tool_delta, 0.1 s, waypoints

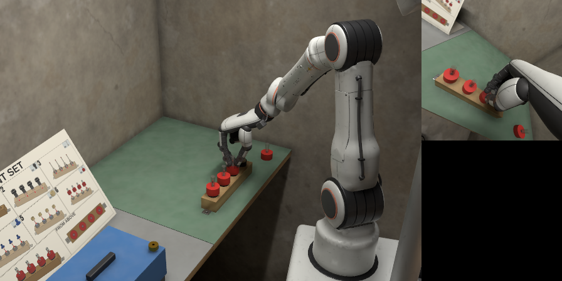R 69 866 1395, -5 100 -1, -87 -4 49, 1, tips 22 54 176, 35 76 179, 9 76 177, -15 61 80, -32 59 72. Base. Camera 959, 0 49 87, 100 1 0

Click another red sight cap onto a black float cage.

R500500501499500500504t500498500i500501500m500502500r500500501l501499501 B501500500
